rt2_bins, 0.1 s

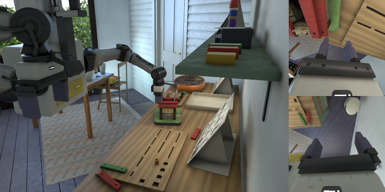R 312 -413 501, 0 0 -100, 0 -100 0, 94. L 384 493 184, 1 7 -100, 4 -100 -7, 44. Base. Camera 664 -821 690, -26 91 -34, 96 27 -2

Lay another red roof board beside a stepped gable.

0 128 128 128 128 128 128 0 125 110 125 130 128 124 136 128 128 128
